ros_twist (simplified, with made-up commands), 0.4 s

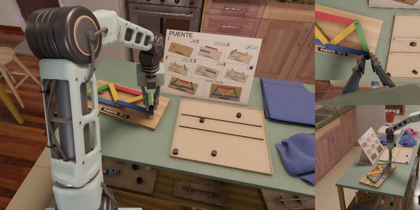R 493 -123 101, 0 0 -100, 8 -100 0, 18. Base. Camera -128 -148 748, 69 0 -72, 0 -100 0

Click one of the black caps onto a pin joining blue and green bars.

twist: {linear: {x: 0.000, y: 0.000, z: -0.032}, angular: {x: 0.00, y: 0.00, z: 0.00}}
gripper: {position: 0.000}
cmd_vel: {linear: {x: 0.000, y: 0.000}, angular: {z: 0.000}}
